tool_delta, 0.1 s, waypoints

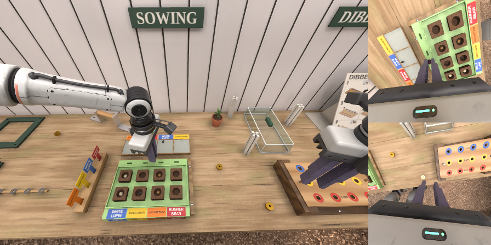R 330 365 149, 0 100 0, 96 0 -27, 27. L -116 479 284, -1 100 0, -20 0 -98, 11. Base. Head 0 46. Camera 560, 0 72 69, 100 0 0

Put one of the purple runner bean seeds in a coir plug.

R500499500500500500500 L526521500500501493498 B500500500 E499498
